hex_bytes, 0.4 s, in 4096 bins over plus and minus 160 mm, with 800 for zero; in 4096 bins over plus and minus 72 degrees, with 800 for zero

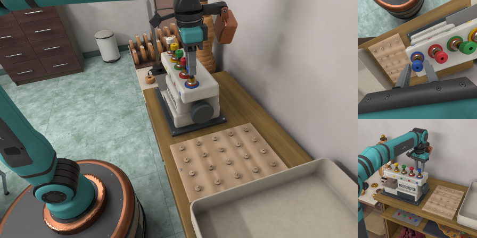R 11 301 549, 0 100 0, -13 0 99, 34. Camera 530, -5 67 74, 100 8 0

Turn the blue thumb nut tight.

7FF8038018068032C2B0C
